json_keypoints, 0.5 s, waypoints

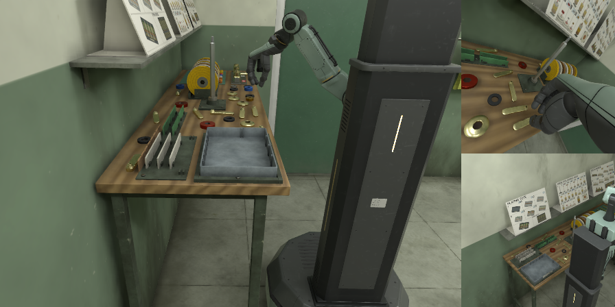R 244 364 142, 1 4 -100, 71 71 4, 14, tips 20 39 149, 31 72 150, 8 73 149, -13 48 80. Base. Camera -996 457 407, 90 1 -43, 2 -100 2
{"arm": {"points": [242.2, 360.0, 262.1, 232.0, 352.4, 141.6, 255.9, 376.4, 142.8], "thumb": [19.7, 39.5, 148.7], "index": [30.5, 72.4, 149.6], "middle": [7.9, 72.6, 149.4], "ring": [-13.2, 48.5, 79.7]}, "base": [0.0, 0.0, 0.000]}

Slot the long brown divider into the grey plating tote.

{"arm": {"points": [140.2, 493.3, 230.6, 134.0, 484.7, 109.9, 149.0, 515.0, 111.7], "thumb": [19.8, 39.5, 148.8], "index": [31.3, 72.5, 150.1], "middle": [7.8, 72.6, 149.4], "ring": [-13.2, 49.2, 79.6]}}
